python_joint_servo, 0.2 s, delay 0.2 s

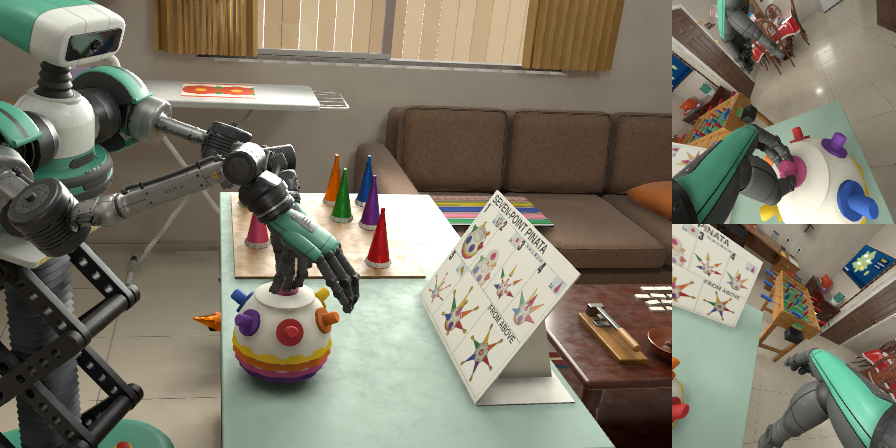R joints 90 37 -50 56 58 -77 8, 704 -332 273, 1 0 -100, 100 3 1, 96, tips 15 -12 123, 21 106 124, 4 106 125, -13 107 122, -28 104 102. L joints 86 2 -67 63 62 -66 12, 600 -140 186, 0 -3 -100, -71 71 -2, 13, tips 15 -31 124, 24 -61 126, 6 -58 125, -10 -43 56, -22 -42 51. Torso joints 239. Base. Camera 977 -1318 801, -22 90 -37, 96 27 7
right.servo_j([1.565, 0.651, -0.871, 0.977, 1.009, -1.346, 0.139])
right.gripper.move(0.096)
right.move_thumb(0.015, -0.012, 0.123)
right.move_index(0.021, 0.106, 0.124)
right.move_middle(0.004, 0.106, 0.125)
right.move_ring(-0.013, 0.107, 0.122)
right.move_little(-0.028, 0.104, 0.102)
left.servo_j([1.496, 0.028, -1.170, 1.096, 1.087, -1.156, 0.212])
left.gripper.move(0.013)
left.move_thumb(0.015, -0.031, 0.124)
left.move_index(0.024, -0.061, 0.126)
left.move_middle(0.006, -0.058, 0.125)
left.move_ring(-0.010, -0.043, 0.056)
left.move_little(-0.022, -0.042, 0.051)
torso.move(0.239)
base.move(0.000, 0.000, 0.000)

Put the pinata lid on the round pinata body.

right.servo_j([1.566, 0.650, -0.871, 0.975, 1.009, -1.346, 0.138])
left.servo_j([1.494, 0.028, -1.172, 1.095, 1.086, -1.156, 0.212])
left.gripper.move(0.078)
left.move_thumb(0.013, 0.008, 0.124)
left.move_index(0.023, -0.097, 0.127)
left.move_middle(0.005, -0.097, 0.127)
left.move_ring(-0.014, -0.079, 0.121)
left.move_little(-0.021, -0.052, 0.101)
